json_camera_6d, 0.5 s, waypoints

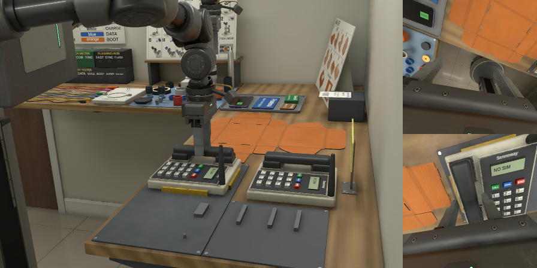R 4 31 1106, 4 95 31, -30 31 -90, 50. L 36 -259 1447, 5 95 31, -15 32 -94, 110. Base. Camera 1240, -5 -95 -31
{"right": {"position": [0.004, 0.031, 1.106], "rotation": [0.953, 0.055, -0.297, -0.299, 0.312, -0.902], "gripper": 0.050}, "left": {"position": [0.036, -0.259, 1.447], "rotation": [0.987, 0.005, -0.160, -0.153, 0.317, -0.936], "gripper": 0.110}, "base": [0.000, 0.000, 0.000]}

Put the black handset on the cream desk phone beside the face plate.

{"right": {"position": [0.002, -0.033, 1.075], "rotation": [0.953, 0.055, -0.298, -0.300, 0.312, -0.902], "gripper": 0.050}, "left": {"position": [0.036, -0.258, 1.448], "rotation": [0.987, 0.005, -0.160, -0.153, 0.317, -0.936], "gripper": 0.110}, "base": [0.000, 0.000, 0.000]}
